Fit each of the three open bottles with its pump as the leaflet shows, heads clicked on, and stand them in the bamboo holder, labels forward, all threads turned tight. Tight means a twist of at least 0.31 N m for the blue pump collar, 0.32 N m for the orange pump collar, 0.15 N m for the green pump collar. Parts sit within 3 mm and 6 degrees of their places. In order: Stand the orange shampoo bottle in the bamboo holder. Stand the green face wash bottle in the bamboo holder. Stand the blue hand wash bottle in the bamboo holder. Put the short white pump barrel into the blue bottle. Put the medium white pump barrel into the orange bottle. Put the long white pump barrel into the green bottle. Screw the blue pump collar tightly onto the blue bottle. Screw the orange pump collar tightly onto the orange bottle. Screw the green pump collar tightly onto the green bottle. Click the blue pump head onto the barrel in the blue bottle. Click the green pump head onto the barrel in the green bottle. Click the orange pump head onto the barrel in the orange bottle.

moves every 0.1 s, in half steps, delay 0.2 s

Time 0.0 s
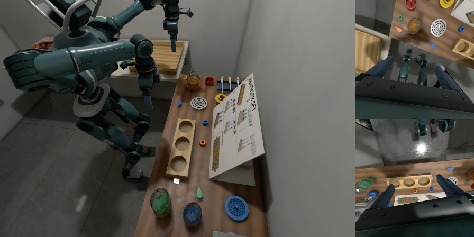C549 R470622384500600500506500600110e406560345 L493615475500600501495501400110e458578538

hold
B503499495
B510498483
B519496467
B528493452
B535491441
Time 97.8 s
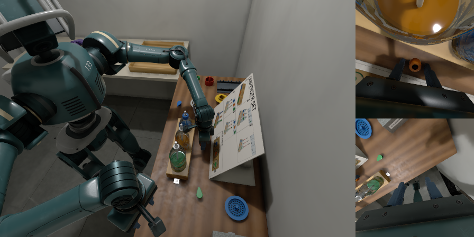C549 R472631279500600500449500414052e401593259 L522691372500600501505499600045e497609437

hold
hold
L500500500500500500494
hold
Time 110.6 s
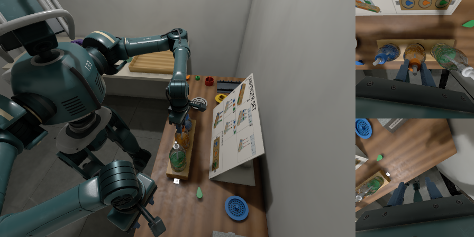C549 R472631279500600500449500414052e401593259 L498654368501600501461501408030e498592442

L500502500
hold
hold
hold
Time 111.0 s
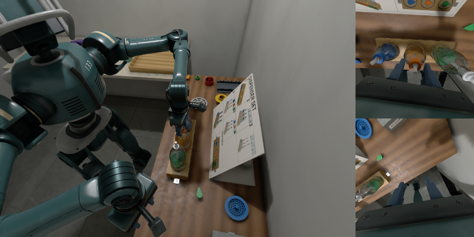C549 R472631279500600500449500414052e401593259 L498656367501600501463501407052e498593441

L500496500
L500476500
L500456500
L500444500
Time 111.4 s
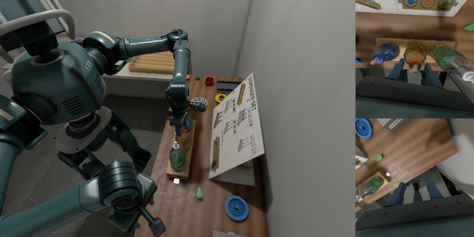C549 R472631279500600500449500414052e401593259 L498655368500600501463501407052e498593441

L499444504500496500500
L502450520500478500500
L509460540500458500500
L516470572500440500500
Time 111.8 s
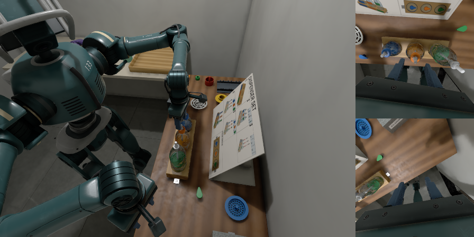C549 R472631279500600500449500414052e401593259 L498643368501600501467501406052e498588442

L520482598500424500500e475492597
L523494611499416502500e464496604
L523500616500414500500
L523506616500416500500
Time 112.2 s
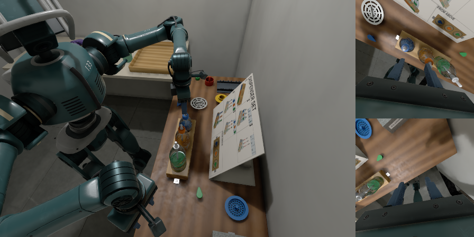C549 R472631279500600500449500414052e401593259 L502637386501600501516501401052e494585457

L524510614500416500500
L525516616500414500500
L526518614502416501500
L524520614502416501500
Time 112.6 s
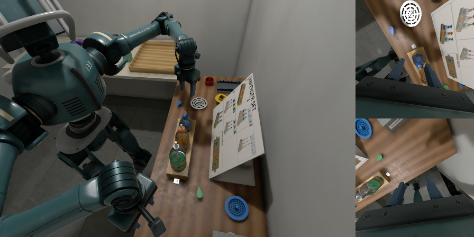C549 R472631279500600500449500414052e401594259 L507639411500600500573500432052e483588479

L524522614500416500500
L524524614500414500500
L525526612500416500500
L525528612500416500500
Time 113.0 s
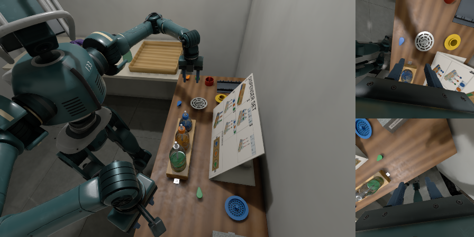C549 R472631279500600500449500414052e401594259 L513644440500600501600500499052e465595497

L525530612500416500500
L523534609502416501500
L524538608502416501500
L524542608500416500500
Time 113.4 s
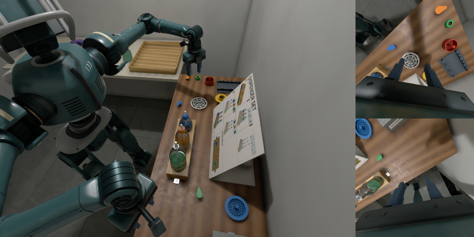C549 R472631279500600500449500414052e401594259 L517650462499600500585500553052e456597502

L523546605501416498500
L521554603502414499500
L521560596502416501500
L520568579500422500500
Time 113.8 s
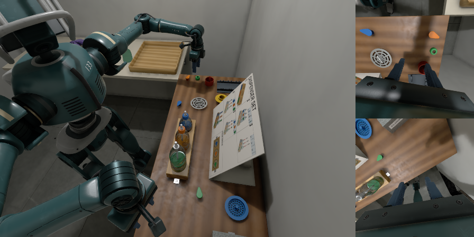C549 R472631279500600500449500414052e401594259 L522660486499600500535500594052e451597505

L515572561501428498500
L510558536501448498500
L504538514500468500500
L501518502500486500500
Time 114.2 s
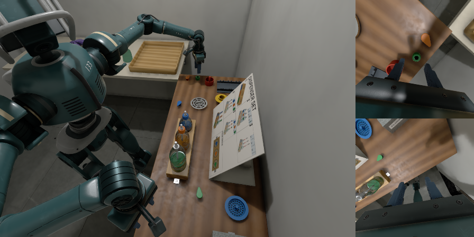C549 R472631279500600500449500414052e401594259 L526675502499600501477499597052e454598504

L500506500
L501500498501500498500
hold
hold
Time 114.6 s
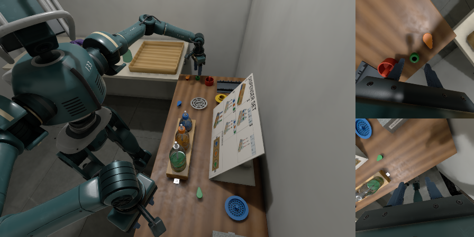C549 R472631279500600500449500414052e401594259 L526678503499600500468499595052e456598503

L502518501
L502534499
L502540499499500502500
L500540500
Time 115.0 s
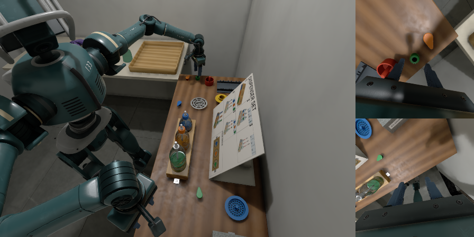C549 R472631279500600500449500414052e401594259 L526682503499600500468499595052e457598502

L500536500
L500530500
L500518500
hold
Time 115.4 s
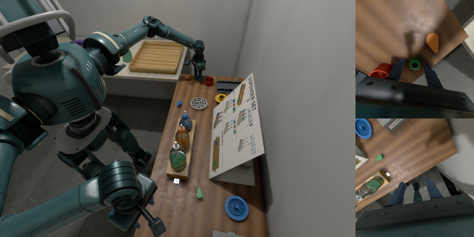C549 R472631279500600500449500414052e401594259 L526689503499600500468499595052e460599500

hold
L500500500500500500475
L500500500
hold
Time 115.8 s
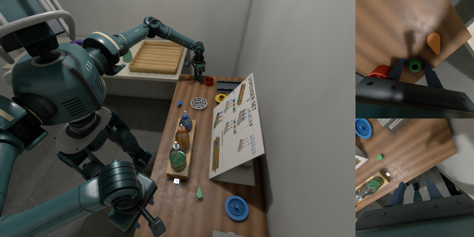C549 R472631279500600500449500414052e401594259 L526690503499600500468499595052e461600500

hold
hold
hold
hold
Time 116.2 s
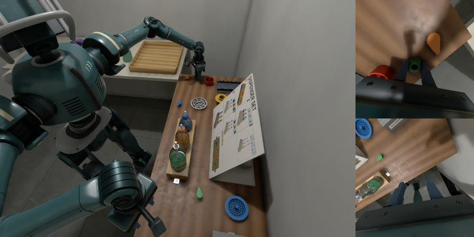C549 R472631279500600500449500414052e401594259 L526691503499600500468499595031e461600500

L500500500500500500496
hold
hold
hold
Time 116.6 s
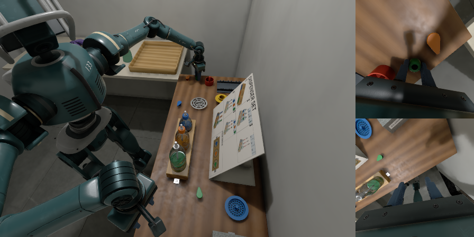C549 R472631279500600500449500414052e401594259 L526691503499600500468499595030e461600500

hold
L500478500
L498456493
L492452472500496500500
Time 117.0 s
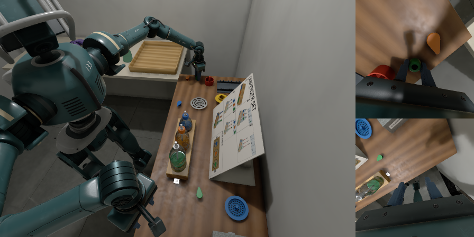C549 R472631279500600500449500414052e401594259 L526690503498600500468499595030e461600500

L483456447500492500500
L474454419500488500500
L469452401500486500500
L468454392500486500500
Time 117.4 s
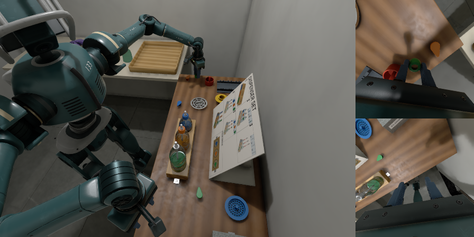C549 R472631279500600500449500414052e401594259 L524680494499600501464499593030e456598503

L467456390499486502500
L467458390499486502500
L467458388499486502500
L467460388499486502500
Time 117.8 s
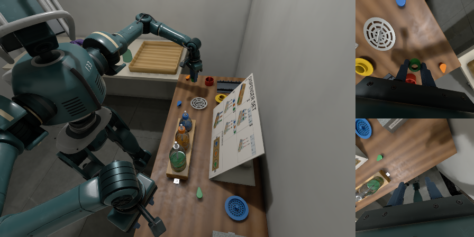C549 R472631279500600500449500414052e401594259 L517669471500600501454499589030e452597504

L467462388500486500500
L469462388500486500500
L470460386498486501500
L470462386498486501500
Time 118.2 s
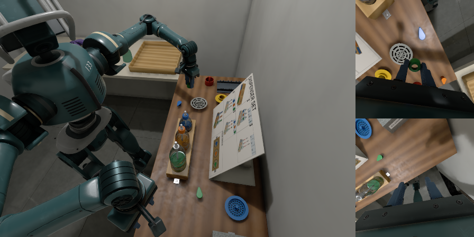C549 R472631279500600500449500414052e401594259 L509660446500600502445499584030e459597501

L470464386500486500500
L470464386500486500500
L470464386500486500500
L472464385498484499500
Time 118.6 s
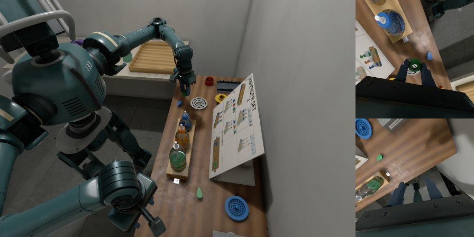C549 R472631279500600500449500414052e401594259 L503652421500600501437499577030e473598491

L474464386498484501500
L474466386499486502500
Re501500498 L475468384500486500500e545436392
L477468384498486499500
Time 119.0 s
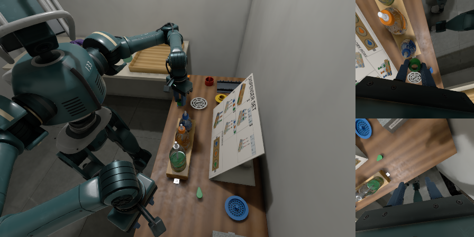C549 R472631279500600500449500414052e401594259 L497644395500600501428499570030e489598472

L478466385498486499500
L481470382500486500500
L486472381500486500500
L492478383498486499500
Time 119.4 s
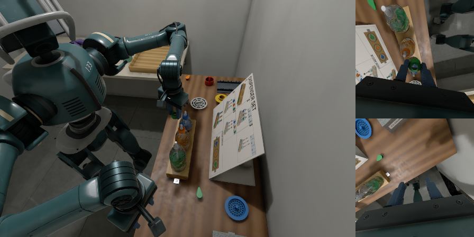C549 R472631279500600500449500414052e401594259 L492637369500600501421499562030e497588447

L501484392498488499500
L515494423498492499500
L522504456498494499500
L518506482
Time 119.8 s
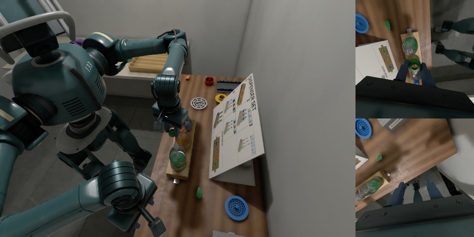C549 R472631279500600500449500414052e401593259 L491632343500600502415499553030e496584417

hold
hold
hold
hold
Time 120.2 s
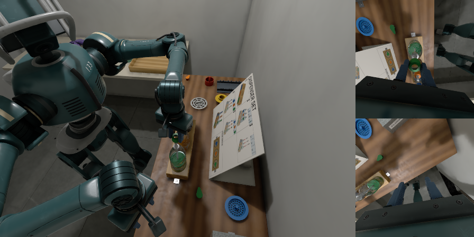C549 R472631279500600500449500414052e401594259 L494633341500600501415499552030e495585415

hold
L500514500
L498528499
L498536499
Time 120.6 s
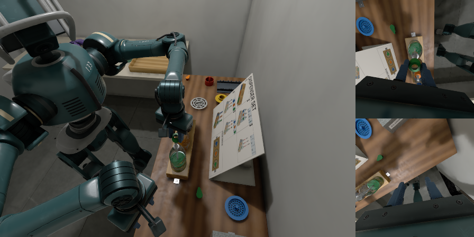C549 R472631279500600500449500414052e401594259 L494633341500600501415500552030e496585415

L500536500
L500534500
L500528500498500499500
L500522500
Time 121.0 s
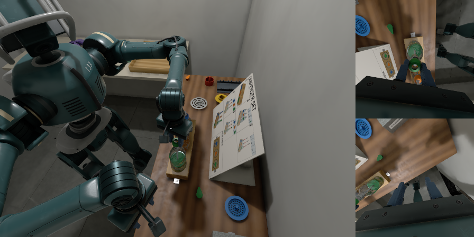C549 R472631279500600500449500414052e401594259 L493641341500600501415499552030e496588415

L500516500
L500512500
hold
L500510500502500501500
